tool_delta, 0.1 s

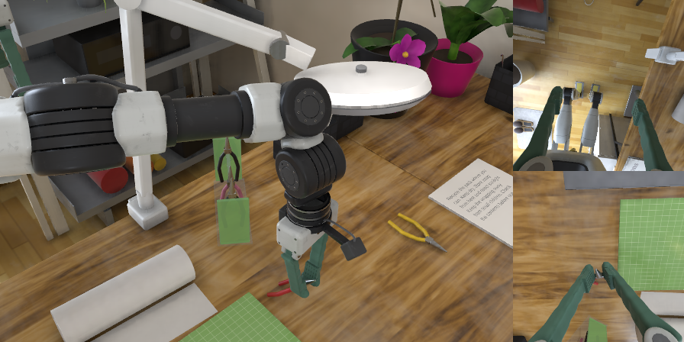R 77 704 552, 2 100 -2, -66 0 -75, 14. L -485 510 910, 0 100 0, 65 0 -76, 124. Camera 783, 0 64 77, 100 1 0

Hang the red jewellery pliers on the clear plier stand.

R496498495500502494493 L500500500
